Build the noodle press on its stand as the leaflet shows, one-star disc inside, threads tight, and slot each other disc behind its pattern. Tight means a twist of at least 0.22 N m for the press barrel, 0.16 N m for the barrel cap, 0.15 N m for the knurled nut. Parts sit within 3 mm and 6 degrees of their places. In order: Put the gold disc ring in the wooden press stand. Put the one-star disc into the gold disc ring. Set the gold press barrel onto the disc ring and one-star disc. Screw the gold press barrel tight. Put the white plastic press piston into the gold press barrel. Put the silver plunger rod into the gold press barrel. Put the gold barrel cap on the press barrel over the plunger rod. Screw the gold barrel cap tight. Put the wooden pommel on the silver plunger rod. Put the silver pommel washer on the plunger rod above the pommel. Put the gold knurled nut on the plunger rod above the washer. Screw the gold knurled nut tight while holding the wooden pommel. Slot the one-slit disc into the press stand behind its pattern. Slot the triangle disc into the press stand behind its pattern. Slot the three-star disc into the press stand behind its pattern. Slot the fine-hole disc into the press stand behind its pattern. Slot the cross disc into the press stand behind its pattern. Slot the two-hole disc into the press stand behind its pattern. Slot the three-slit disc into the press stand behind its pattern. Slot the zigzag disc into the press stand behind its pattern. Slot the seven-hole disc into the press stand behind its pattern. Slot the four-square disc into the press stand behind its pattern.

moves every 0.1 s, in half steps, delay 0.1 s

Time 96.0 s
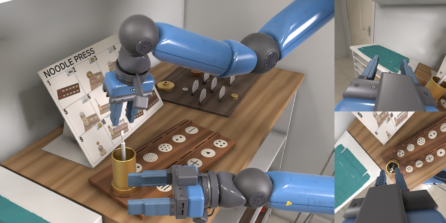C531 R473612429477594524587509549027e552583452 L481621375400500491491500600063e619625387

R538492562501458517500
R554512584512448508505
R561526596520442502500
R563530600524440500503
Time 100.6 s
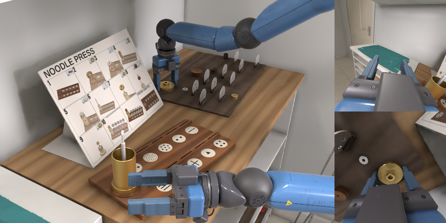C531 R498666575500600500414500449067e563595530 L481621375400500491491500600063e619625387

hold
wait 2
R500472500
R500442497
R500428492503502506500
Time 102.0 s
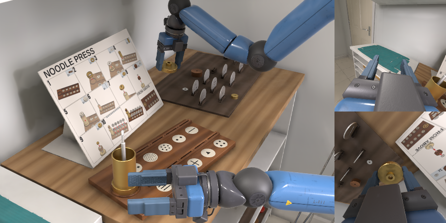C531 R500638558484598509412490453067e574610517 L481621375400500491491500600063e619625387

R518480382498506514500
R517482380497506516500
R516482382495506514500
R510482382492506512500
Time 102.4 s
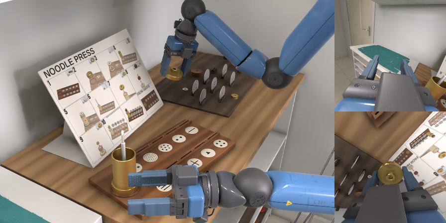C531 R504633533474596510412480458067e583618504 L481621375400500491491500600063e619625387

R504482382491506510500
R499482383489506509500
R493482383488506508500
R487482383485506508500
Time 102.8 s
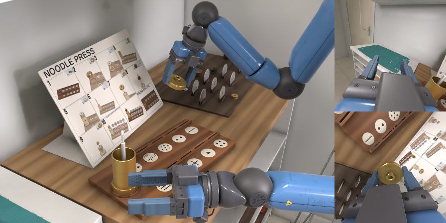C531 R505629507466594505412470463067e588621495 L481621375400500491491500600063e619625387

R482480383485506508500
R476480384486506504500
R472482385486504498500
R466482388487504494500
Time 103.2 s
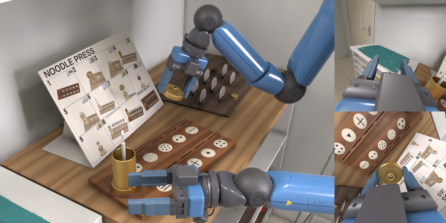C531 R501625482462592498412463471067e586620488 L481621375400500491491500600063e619625387

R461482389490506488500
R456482390494506483500
R462486411495506485500
R479494454
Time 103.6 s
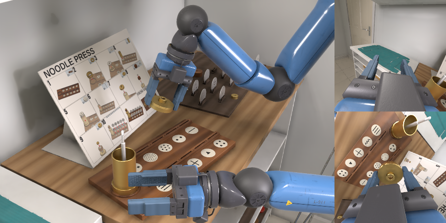C531 R494622461468595493408467477067e573613479 L481621375400500491491500600063e619625387

hold
hold
R503496503
R499494499
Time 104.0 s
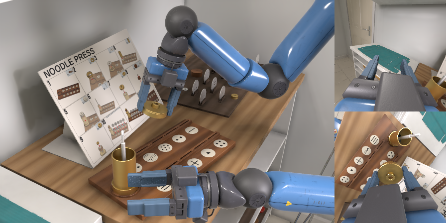C531 R490621452473596492406472479067e569610476 L481621375400500491491500600063e619625387

R489482485496506507500
R476470467492516512500
R460476440493530496500
R448488418493540478500
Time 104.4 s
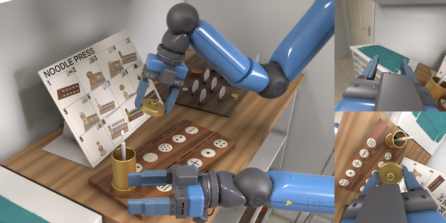C531 R488617449468594491407467485067e568609474 L481621375400500491491500600063e619625387

R448492418496542472500
R454492426499538472500
R461492435500534476500
R469492451502528483500
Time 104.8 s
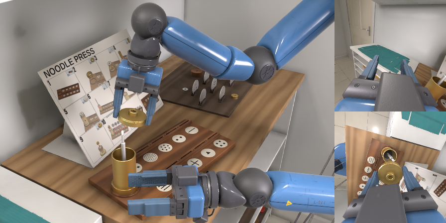C531 R477616432485599495402486515067e553591463 L481621375400500491491500600063e619625387

R478494461504522487500
R480494466502520489500
R479494467501518490500
R483504474501514493500
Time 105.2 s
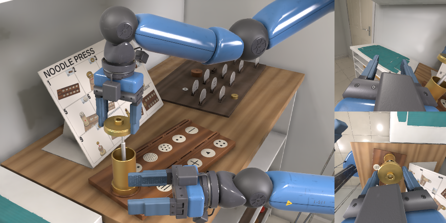C531 R471615422496600499406497533067e544572456 L481621375400500491491500600063e619625387

R489516482501510496500
R495514490
hold
hold
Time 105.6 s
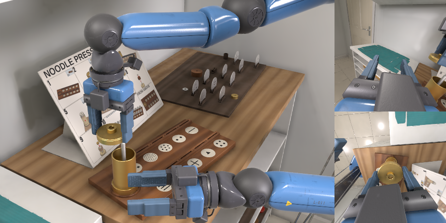C531 R468618417500600500408500540067e540556452 L481621375400500491491500600063e619625387

R501498501
hold
hold
hold
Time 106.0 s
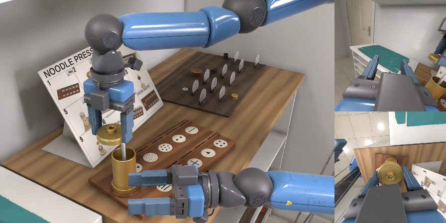C531 R468618418500600500408500540067e540556452 L481621375400500491491500600063e619625387

R506498514
R513500528
R517504535
R519504533
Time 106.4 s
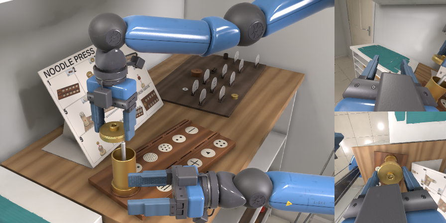C531 R470618421500600500408500540067e542565454 L481621375400500491491500600063e619625387

R516506530500502500500
R513510525
R506518514503496500500
R502528504504490501500
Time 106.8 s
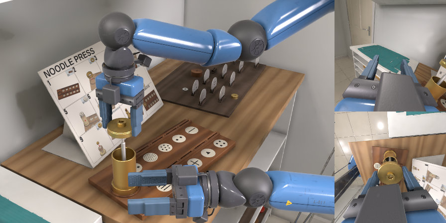C531 R473620427500600500409500541067e545576458 L481621375400500491491500600063e619625387

R500530500507484504500
R500530500507478507500
R501528501509476508500
R501524501510480507500
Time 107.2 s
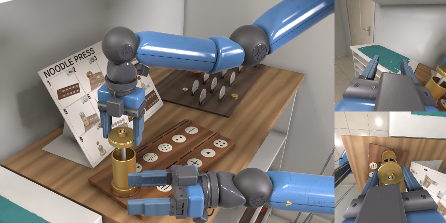C531 R473626427497600504405496530067e547578458 L481621375400500491491500600063e619625387

R500514500506488503500
hold
R500498500
hold
R503500500500498500500
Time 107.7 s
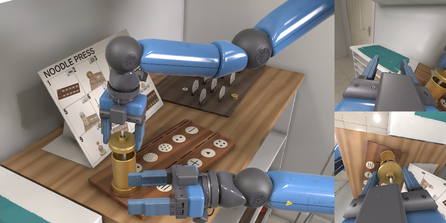C531 R473630428494599508402492520067e548580457 L481621375400500491491500600063e619625387

R503502500500490500500
R500506500501480499500
R500508500503474497500
R500508500501474499500
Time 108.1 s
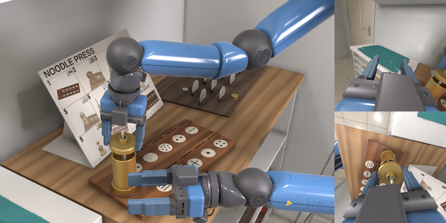C531 R473630428494599508401492514067e548581457 L481621375400500491491500600063e619625387

R501508499501476499500
R501508499501478499500
R503508497501480499500
R503510497501484499500
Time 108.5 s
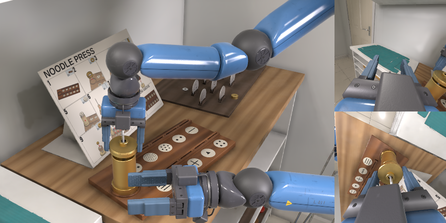C531 R473633427494599508400494493067e548581457 L481621375400500491491500600063e619625387

R501510499501486499500
R501508499500488500500
R500504500500484500500
R499504501500476497500
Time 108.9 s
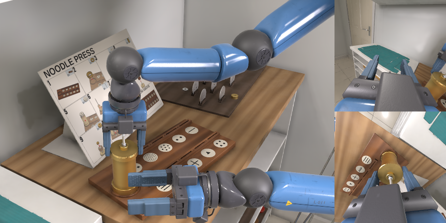C531 R473635427494599508402495482067e549581457 L481621375400500491491500600063e619625387

R499504504498472496500
R497502506498472496500
R497502503497472494500
R497502503495472493500
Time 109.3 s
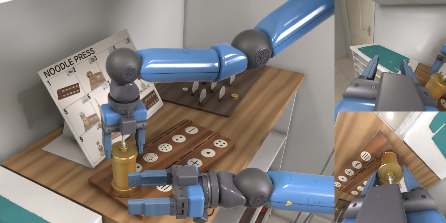C531 R473637427495600506407498463067e548581458 L481621375400500491491500600063e619625387

R497500503494474495500
R500502503496478496500
R501504501497480497500
R501504499497480497500
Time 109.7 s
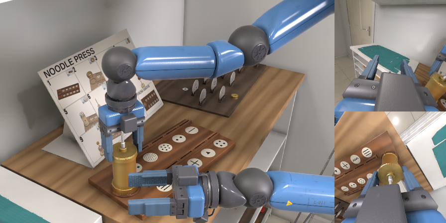C531 R473637428499600502416500446067e546579459 L481621375400500491491500600063e619625387

R501504499499488499500
hold
hold
R500502500499548499500
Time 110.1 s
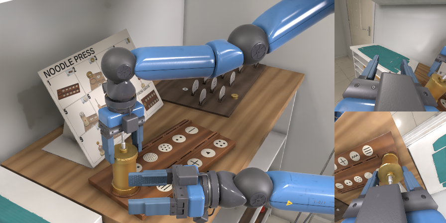C531 R473638427500600501422500438067e546578459 L481621375400500491491500600063e619625387

R500502500499596499500
R500502500500612500500
R500502500500614500500
R500502500500614500500
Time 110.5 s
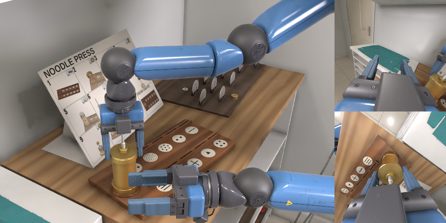C531 R473638427500600500402500479067e546578459 L481621375400500491491500600063e619625387

R500502500500614500500
R499502499500614500500
R499502499500614500500
R499502501500614500500
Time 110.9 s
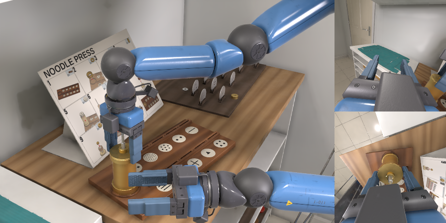C531 R473638427500600500428500569067e546578459 L481621375400500491491500600063e619625387

R499502501500612500500
R499502501500614500500
R499502501500614500500
R499502501500614500500
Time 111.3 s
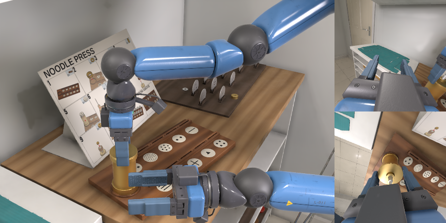C531 R473638427500600500506500600067e546579459 L481621375400500491491500600063e619625387

R499502501500614500500
R499502501500614500500
R499502501500614500500
R499502501500612500500
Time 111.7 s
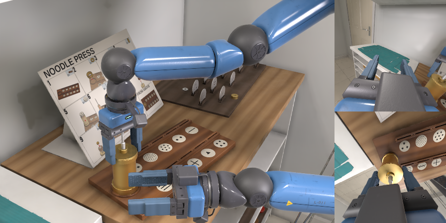C531 R473638427500600500580500560067e546579459 L481621375400500491491500600063e619625387

R500502503500612500500
R500502503500614500500
R500502503500614500500
R501502501500614500500
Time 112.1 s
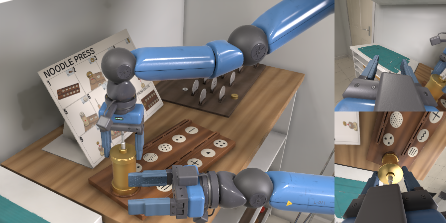C531 R473638427500600500599500490067e546579459 L481621375400500491491500600063e619625387

R501502501500606500500
R501502501500566500500
hold
hold
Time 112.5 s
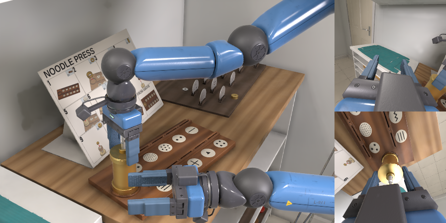C531 R473638427500600500560500420067e546579459 L481621375400500491491500600063e619625387

R501502501500500500500
R500498500
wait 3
R501500501500500500510
hold
hold
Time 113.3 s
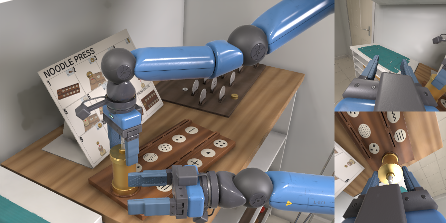C531 R473638427500600500559500419067e546579459 L481621375400500491491500600063e619625387

hold
R500498500500496500500
R500498500500460500500
R499498499500414500500
